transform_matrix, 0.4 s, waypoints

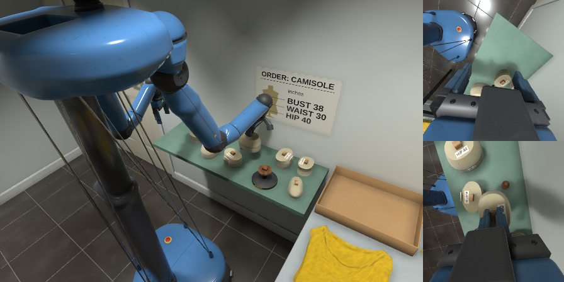R 537 -217 983, 3 37 -93, 100 -8 0, 15. L 405 281 1010, 4 -2 -100, 95 32 3, 94. Base. Camera -399 -753 1778, 60 51 -61, 59 -80 -10
right matrix: 0.073 0.997 0.031 0.537 0.925 -0.080 0.372 -0.217 0.373 0.002 -0.928 0.983; gripper: 0.015
left matrix: -0.317 0.948 0.039 0.405 0.948 0.318 -0.020 0.281 -0.032 0.031 -0.999 1.010; gripper: 0.094
base: 0.000 0.000 0.000

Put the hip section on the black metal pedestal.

right matrix: 0.407 0.898 0.166 0.539 0.834 -0.440 0.334 -0.228 0.373 0.002 -0.928 1.015; gripper: 0.006
left matrix: -0.317 0.948 0.040 0.405 0.948 0.318 -0.020 0.280 -0.032 0.031 -0.999 1.010
